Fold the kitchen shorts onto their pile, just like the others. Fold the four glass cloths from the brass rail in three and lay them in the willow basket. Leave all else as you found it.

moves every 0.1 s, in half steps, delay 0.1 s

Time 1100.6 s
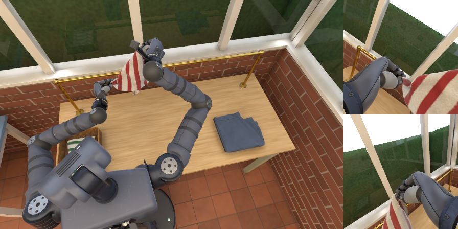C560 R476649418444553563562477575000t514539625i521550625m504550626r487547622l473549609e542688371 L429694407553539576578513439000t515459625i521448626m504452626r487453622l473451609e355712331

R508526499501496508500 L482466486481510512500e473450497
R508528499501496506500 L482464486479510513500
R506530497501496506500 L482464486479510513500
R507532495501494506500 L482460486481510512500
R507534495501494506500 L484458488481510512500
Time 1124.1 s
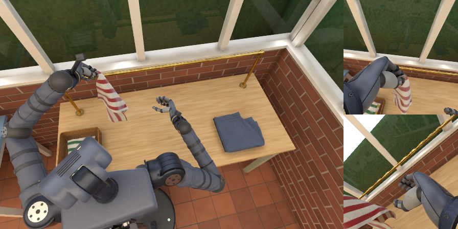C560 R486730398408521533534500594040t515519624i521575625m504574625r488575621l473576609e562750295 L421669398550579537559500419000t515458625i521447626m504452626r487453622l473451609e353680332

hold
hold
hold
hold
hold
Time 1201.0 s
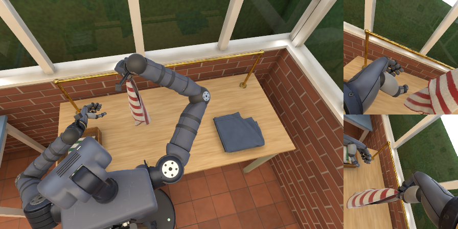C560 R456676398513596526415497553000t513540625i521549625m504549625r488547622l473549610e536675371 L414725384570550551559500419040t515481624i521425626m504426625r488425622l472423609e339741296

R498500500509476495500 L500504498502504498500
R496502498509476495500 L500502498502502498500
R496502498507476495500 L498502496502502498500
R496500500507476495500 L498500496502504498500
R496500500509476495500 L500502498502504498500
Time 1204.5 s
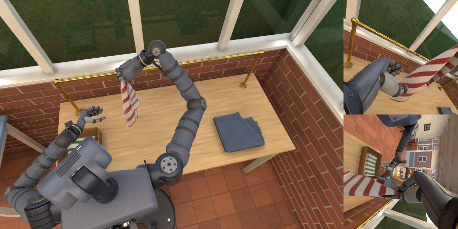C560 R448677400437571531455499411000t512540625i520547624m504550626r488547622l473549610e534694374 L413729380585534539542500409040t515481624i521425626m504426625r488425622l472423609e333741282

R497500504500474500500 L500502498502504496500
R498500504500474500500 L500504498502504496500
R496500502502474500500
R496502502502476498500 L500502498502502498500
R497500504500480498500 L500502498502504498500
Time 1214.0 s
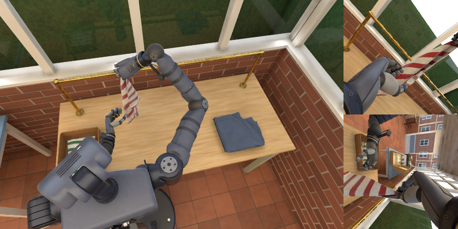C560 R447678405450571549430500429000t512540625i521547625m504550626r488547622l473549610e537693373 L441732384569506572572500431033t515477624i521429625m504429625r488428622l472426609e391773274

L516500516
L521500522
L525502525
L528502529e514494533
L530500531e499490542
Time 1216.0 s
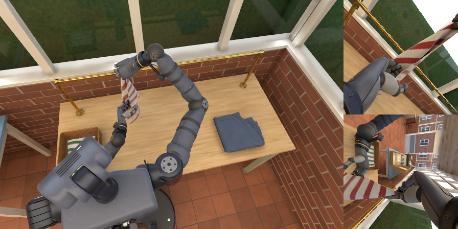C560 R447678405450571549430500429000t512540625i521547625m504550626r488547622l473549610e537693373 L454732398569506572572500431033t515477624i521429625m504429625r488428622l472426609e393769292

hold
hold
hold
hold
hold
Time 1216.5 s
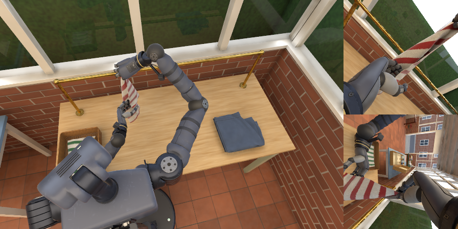C560 R447678405450571549430500429000t512540625i521547625m504550626r488547622l473549610e538693373 L454732398569506572572500431033t515477624i521429625m504429625r488428622l472426609e393769292

hold
hold
hold
hold
hold
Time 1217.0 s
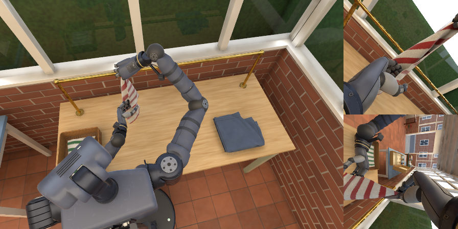C560 R447678405450571549430500429000t512540625i521547625m504550626r488547622l473549610e538693373 L454732398569506572572500431033t515477624i521429625m504429625r488428622l472426609e393769292

hold
hold
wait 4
Lt500496500i500504500m500505500r500505500l500506500
hold
Li500504500m500505500r500506500l500505500
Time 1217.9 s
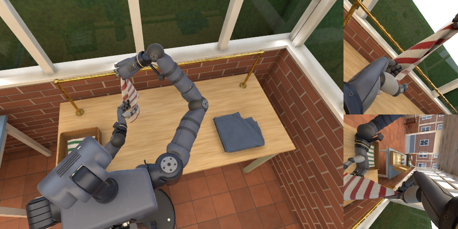C560 R447678405450571549430500429000t512540625i521547625m504550626r488547622l473549610e537693373 L454732398569506572572500431028t515474624i521432625m504432625r488432622l472430609e393769292

Lt500497500i500504500m500505500r500506500l500505500
Lt500497500i500504500m500505500r500506500l500505500
Lt500497500i500504500m500505500r500506500l500505500
Lt500497500i500504500m500505500r500506500l501505500
Lt500496500i500504500m500505500r500506500l501505500
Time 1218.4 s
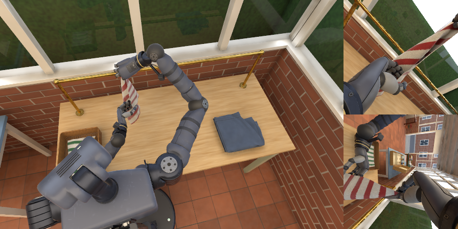C560 R447678405450571549430500429000t512540625i521547625m504550626r488547622l473549610e537693373 L454732398569506572572500431018t515471624i521437625m504439625r488440622l472437609e393769292

Li500504500m500505500r500506500l500505500
Lt500496500i500505500m500505500r500506500l500504500
Lt500496500i500505500m500505500r500506500l500504500
Lt500496500i500505500m500505500r500506500l500504500
Lt500496500i500505500m500506500r500505499l500504500
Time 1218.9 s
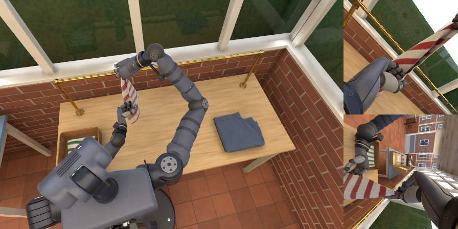C560 R447678405450571549430500429000t512540625i521547625m504550626r488547622l473549610e537693373 L454732398569506572572500431005t515465624i521444625m504446626r488449622l472444609e393769292

Lt500496500i500505500m500506500l500504500
Lt500496501i500505500l500505500
Lt499496500i500506499
Lt499494499
Lt500491499
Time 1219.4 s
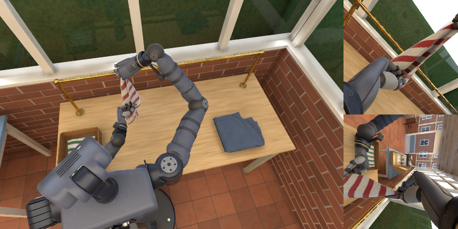C560 R447678405450571549430500429000t512540625i521547625m504550626r488547622l473549610e537693373 L454732398569506572572500431000t515462625i522449626m504451626r488453621l472450609e393769292

Lt500491497i499505498m501503498
Lt501483494i498510496m501506497
Lt502477490i498515494m501508496
Lt502476490
hold
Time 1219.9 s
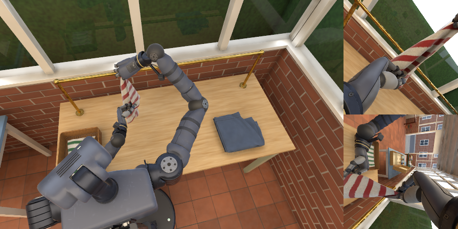C560 R447678405450571549430500429000t512540625i521547625m504550626r488547622l473549610e538693373 L454732398569506572572500431000t515460625i523449626m504451626r488453621l472451609e393769292

hold
hold
hold
hold
hold
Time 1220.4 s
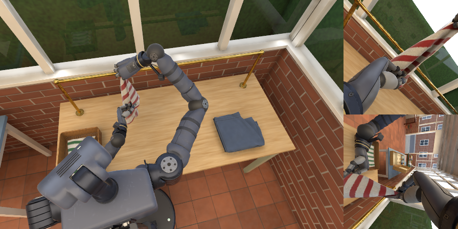C560 R447678405450571549430500429000t512540625i521547625m504550626r488547622l473549610e538693373 L454732398569506572572500431000t516459625i524450626m504451626r488453621l472451609e393769292

hold
hold
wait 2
R500498500500504500500 L498500498
R500498500496508498500 L496498498498500500500
R502496498494514499500 L492496499496500502500
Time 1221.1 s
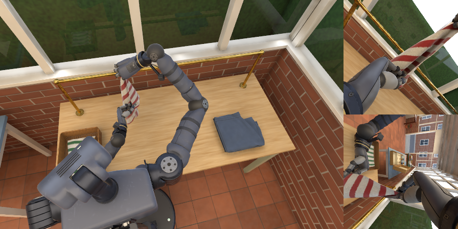C560 R447678406451571550428499430000t512540625i521547625m504550626r488547622l473549610e538693373 L453732398569506572572500431000t516459625i524450626m504451626r488453621l472451609e393769292

R502496500492520499500 L488492499497502504500
R502494502490524499500 L484490498495502507500
R502494500488526497500 L482490498495502507500
R502496500488526497500e507480495 L482490498495502507500
R502498502488526497500 L484490498493504507500e472488517
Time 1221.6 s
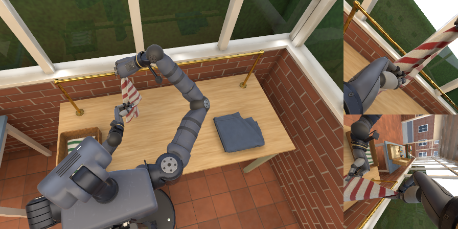C560 R448677406462577552416495446000t512540625i521547625m504550626r488547622l473549610e540690372 L450731397570512571571500430000t516459625i524450626m504452626r488453621l472451609e387767296

R502496502488526497500 L484490498493504507500e472486517
R502496502488526499500 L484488498495502507500e476486515
R502498502488528499500 L482490498495502507500
R504496502488528497500 L482488500493502507500
R504498502488526497500 L482488500493502505500
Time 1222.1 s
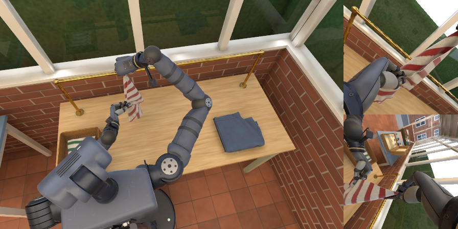C560 R450677406476583550405491470000t512540625i521547625m504550626r488547622l473549610e540686371 L445728397570521568569501428000t516459625i524450626m504452626r488453621l472451609e381764300

R502498504490526497500 L482488500493502507500
R504498503490526497500 L482486500495502507500
R504498502488528497500 L484486498495504507500
R504498502488528499500 L484488498493504507500e470478520
R504500503488526501500 L482486500493502507500e465472524
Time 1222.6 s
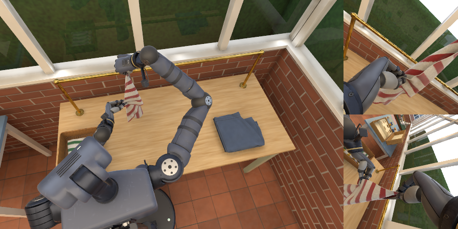C560 R451676407490589545400491495000t513540625i521547625m504550626r488547622l473549610e539682371 L440725397571529565567500426000t516459625i524450626m504452626r488453621l472451609e375760304

R507500505489526505500 L482486500493502507500e463470527
R509500505489526507500 L480486500493502509500e465468526
R508502503489526509500 L480484500491502509500e471470524
R509502505489526509500 L480482500491502509500
R509504505489526507500 L480482502493502509500
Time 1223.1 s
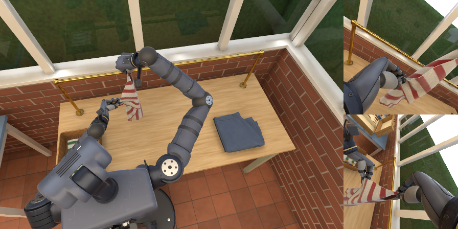C560 R453677408494593536403486520000t513540625i521547625m504550626r488547622l473549610e541682370 L435722397569539561566500425000t516459625i524450626m504452626r488453621l472451609e367752311

R509506505489526507500 L480484502493502509500
R509506505489526509500 L480482502491502511500
R511506505489526509500 L480482502491502511500
R511506505489526509500 L480482502493502509500
R511506505489526509500 L480482502493504509500
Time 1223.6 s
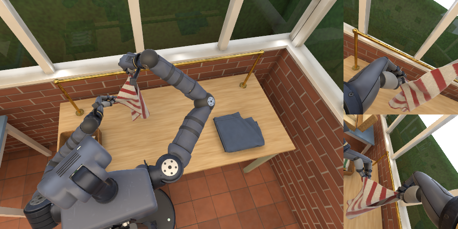C560 R456679409494596527414482547000t513540625i521547625m504550626r488547622l473549610e543682369 L429717397566550556565500424000t516459624i524450626m504452626r488453621l472451609e363746315

R508508503489526507500 L480482502491502509500
R508508503489526507500 L480482502491502509500
R511508505489526509500 L482482502493502509500
R511508505489526509500 L484482502493502509500
R510508503489526507500 L486484502493502509500
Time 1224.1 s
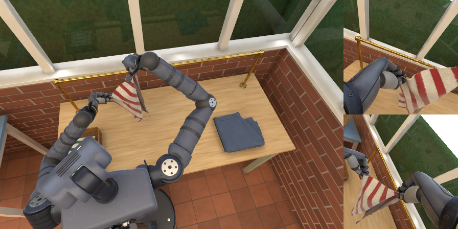C560 R459681410492598519427481566000t513540625i521547625m504550626r488547622l473549610e545683368 L424713398563558551563500422000t516459624i524450626m504452626r488453621l472451609e360739320

R508510503489526509500 L486484504493502509500
R506510503491524511500 L486484504493502509500
R508510503492524513500 L486484502493502509500e490470515
R508510501490524513500 L488484501493502509500e490470513
R508512501490524515500 L488486501493502507500
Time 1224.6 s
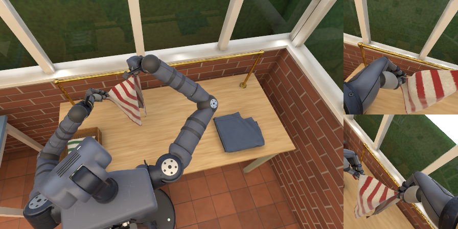C560 R461684411484598511449482584000t513540625i521547625m504550626r488547622l473549610e547685367 L420709398558567546562500421000t516458624i524450626m504452626r488453621l472451609e357731324

R508512501492524515500 L490484501495500507500
R508514501492524515500 L490486501495500507500
R508514501492524515500 L490486503495502507500
R508516501490522515500e515506490 L490488503493502509500
R508516501492522515500e513504490 L490486501493500509500
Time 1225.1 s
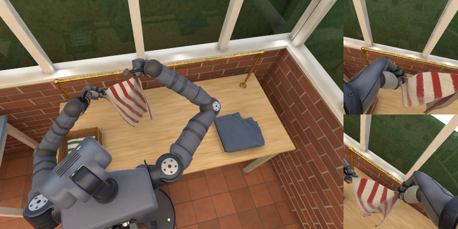C560 R463688411472596508471484594000t513540625i521547625m504550626r488547622l473549610e550687365 L417705399554573541561500421000t516458624i524450626m504452626r488453621l472451609e357726326

R508518501492524515500e515508490 L492486501495500507500
R508518501490524515500 L490486503495502507500
R506518501490524515500 L490486503495502509500
R506520501492524515500 L490488503495500509500
R506520499492524515500 L492488501495500507500
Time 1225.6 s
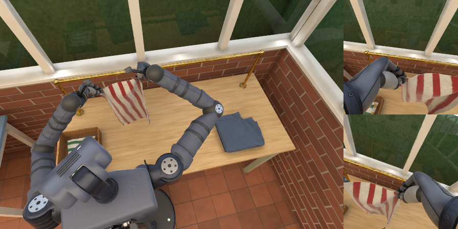C560 R464692411462592507492489599000t513540625i521547625m504550626r488547622l473549610e554690363 L415703399549579537560500420000t516458624i524450626m504452626r488453621l472451609e357720329

R508520499492524515500 L494488501493502507500
R506520499492522515500 L494488503493502507500
R506520501492520513500 L494488503495500507500
R504518500492518513500 L496492502497500506500
R504514500495514509500 L498494500497502504500
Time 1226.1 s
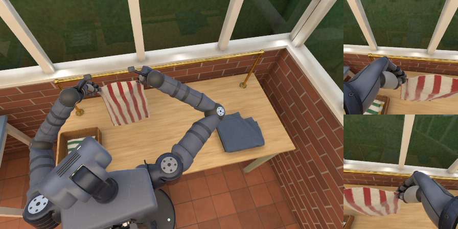C560 R465698412450586510516498599000t513540625i521547625m504550626r488547622l473549610e556692361 L413700400544584532559500420000t516458624i524450626m504452626r488453621l472451609e357715331

R502508500497510506500 L498496500
L498496500500500502500
hold
hold
hold
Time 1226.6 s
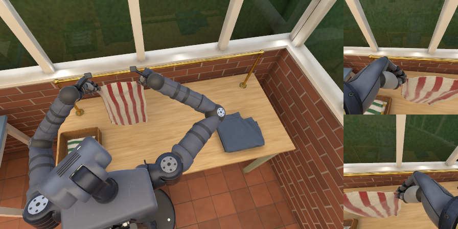C560 R465699412448585511520500598000t513540625i521547625m504550626r488547622l473549610e556693361 L413699400543585531559500419000t516458624i524450626m504452626r488453621l472451609e357714332

hold
hold
hold
hold
hold
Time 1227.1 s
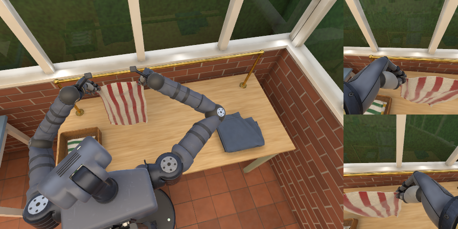C560 R465699412448585511520500598000t513540625i521547625m504550626r488547622l473549610e556693361 L413699400543585532559500419000t516458624i524450626m504452626r488453621l472451609e357714332

hold
hold
hold
hold
hold
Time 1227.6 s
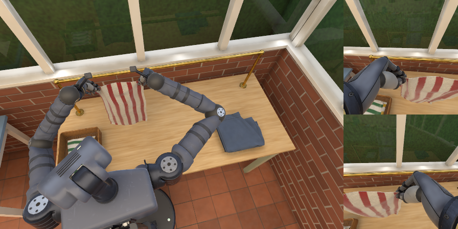C560 R465699412448585511520500598000t513540625i521547625m504550626r488547622l473549610e556693361 L413699400543585532559500419000t516458624i524450626m504452626r488453621l472451609e357714332

hold
hold
hold
hold
hold
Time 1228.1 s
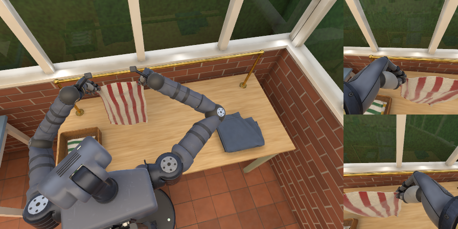C560 R465699412448585511520500598000t513540625i521547625m504550626r488547622l473549610e556693361 L413699400543585532559500419000t516458624i524450626m504452626r488453621l472451609e357714332

R510506497 L510504497498500502500e498492502
R521512493500500498500 L519512494e500488504
R533520492500500496500 L531520492496500502500e498484504
R539526493499500494500 L539526491497500504500e501480506
R538536495497500492500 L536534494497500506500e498480504
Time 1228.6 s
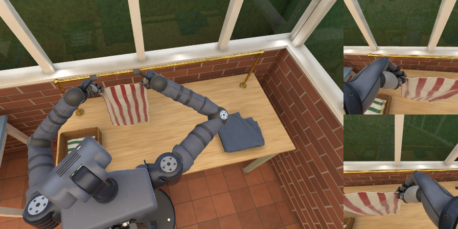C560 R473704410451587510520500598000t513540625i521547625m504550626r488547622l473549610e561694356 L420704398540587530559500419000t516458624i524450626m504452626r488453621l472451609e357710333

R530542498497500492500 L528542499495500507500e498486502
R515546506499500492500 L515548508495500507500e496488500
R502550516499500492500 L504550516495500505500e494500497
R495554527499502492500 L495552527495500505500
R492554535499502492500 L492554535495500507500
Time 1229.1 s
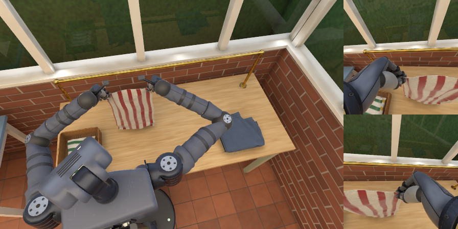C560 R475718414458590509520500598000t513540625i521548625m504550626r488547622l473549610e563697354 L422717402535590525559500419000t516458624i524450626m504452626r488453621l472451609e357709333

R491554539497500494500 L493556539
R491554539499500494500 L495554539498500504500
R491556541 L493554541498500504500
R489556546500500496500e482512516 L491556543498500502500
R489556546e480512517 L489556546498500502500
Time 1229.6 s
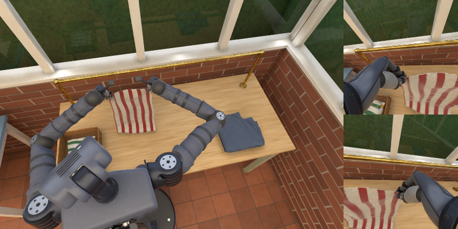C560 R473731424461592507520500598000t513540625i521548625m504550626r488547622l473549610e558702359 L420731412532592523559500419000t516458624i524450626m504452626r488453621l472451609e360714333

R489550544 L489552544
R492544533500502498500 L492544533500500502500
R496534517500500496500 L496534519500500502500
R502522486502500498500 L503522488
R509514457 L509514457e482510488
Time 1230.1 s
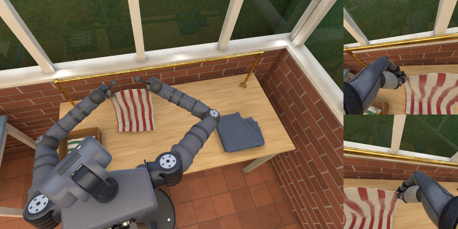C560 R472742431463593507520500598000t513540625i521548625m504550626r488547622l473549610e554705361 L419742419531593522559500419000t516458624i524450626m504452626r488453621l472451609e362718333

R515510438 L513510438
R516512434 L514510432e486526482
R513516440 L513520438498500500500e492534481
R510526448498498498500 L512526448
R511534454 L509532457498502502500
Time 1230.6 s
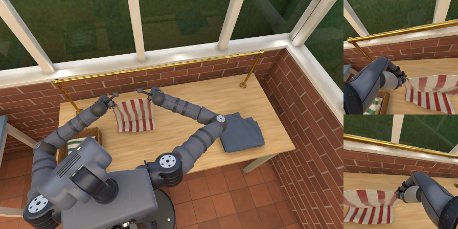C560 R475747415464593508520500598000t513540625i521548625m504550626r488547622l473549610e562705353 L422747403530593522559500419000t516458624i524450626m504452626r488453621l472451609e358725328

R509538457 L509538457498502502500
R509542457500498498500 L511542456
R509544457 L511546456498502500500
R509548459 L509550459
R509552459498498498500 L507550461498502502500
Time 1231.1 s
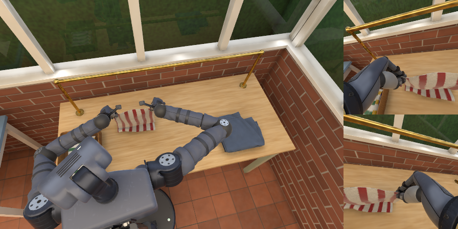C560 R478758403465593507519500598000t513540625i521548625m504550626r488547622l473549610e567707348 L425758391530593521558500418000t516458624i524450626m504452626r488453621l472451609e356733322

R509554461 L509554461e495522478
R508554463 L509554461e495522478
R507554461 L509554461
R507554461500498498500 L508554463498502500500
R509552461 L508552463
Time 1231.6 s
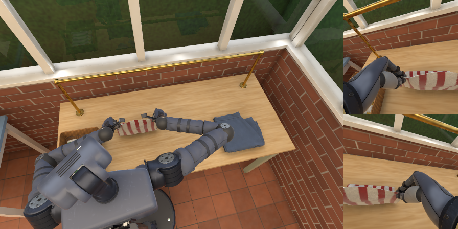C560 R480774392466594506517500599000t513540625i521548625m504550626r488547622l473549610e569710344 L427774380529594519557500418000t516458624i524450626m504452626r488453621l472451609e355740316

R508550463500498498500 L507552461500502502500
R508550463500498498500 L507550461498504502500e497520478
R508550463500496498500e501508494 L508548463498504502500e498516480
R508550463500494498500 L510550465498504502500e500518480
R508548463500496498500 L510550463498504502500e501520478
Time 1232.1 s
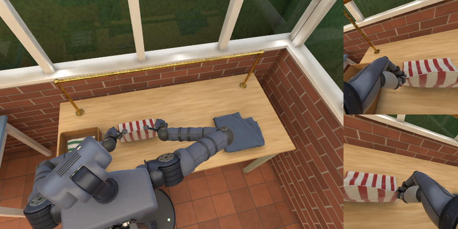C560 R482786383467594505514500599000t513540625i521548625m504550626r488547622l473549610e569713341 L429786371528594518554500416000t516458624i524450626m504452626r488453621l472451609e355746309

R508550463500496498500 L508550463498506502500e499520478
R510550463500496496500 L508548463e499518478
R508550463500494496500 L508550463498504502500
R507548461500494496500 L508548463498506502500
R509546461500494496500 L509546461498506504500
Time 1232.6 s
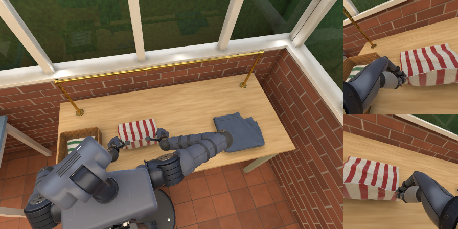C560 R485800373470595503509500600000t513540625i521548625m504550626r488547622l473549610e569719339 L431800361527595515550500413000t516458624i524450626m504452626r488453621l472451609e355751303

R509544461499496494500 L509544459497506504500
R507540461499496494500 L510540463497506504500
R506534467500496496500 L508534469498504504500e507510491
R505526475500496496500 L507526475498504504500
R504518481 L504518481
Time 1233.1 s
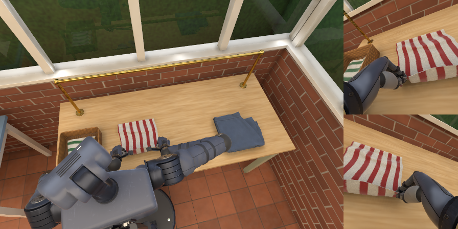C560 R487810363474597501505500600000t513540625i521548625m504550626r488547622l473549610e568724337 L433810351523597512546500411000t516458624i524450626m504452626r488453621l472451609e357754299

hold
R500502498 L500502498
hold
hold
L500500500
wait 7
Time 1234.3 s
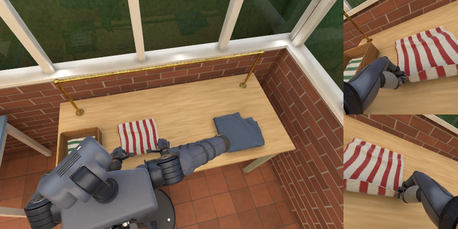C560 R487811362474597501505500600000t513540625i521548625m504550626r488547622l473549610e568724337 L434811350523597512546500411000t516458624i524450626m504452626r488453621l472451609e357755299

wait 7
R502500496500498500500 L502500496
R501502492500498498500 L501502492498502502500
R503502488500498496500 L503502488
R504502483500496496500 L504502483498504504500
R506504479500496496500 L506504479498504504500
R505504475499496494500 L505504477497504504500
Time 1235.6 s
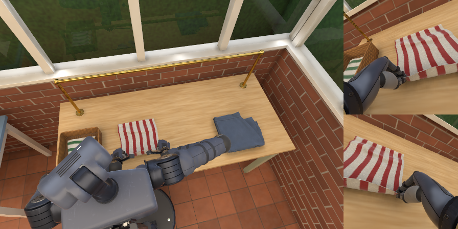C560 R488811359476597501502500600000t513540625i521548625m504550626r488547622l473549610e568725336 L434811347521597510544500410000t516458624i524450626m504452626r488453621l472451609e357756298

R503504477499496494500 L505504477497504504500
R504504481500496496500 L504502481498504504500
R502502486500498496500 L503502488498502504500
R503500492 L501502490e503498506
R500500496 Le500496504
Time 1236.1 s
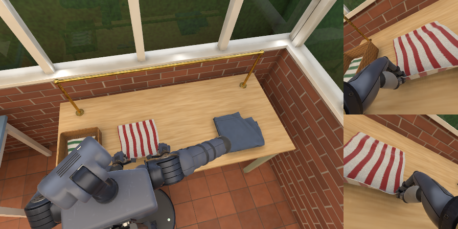C560 R489812354481598500500500600000t513540625i521548625m504550626r488547622l473549610e568725335 L435812342518598508541500409000t516458624i524450626m504452626r488453621l472451609e358757297

hold
L500500500
hold
R500500500
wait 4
R502500496t504524490i499489495 L502500496t502480492i496513495
R501500492t504514494i500498499m500501498r499507501l499505500 L501502492t501489495i497506497m500499498r499494501l499494501
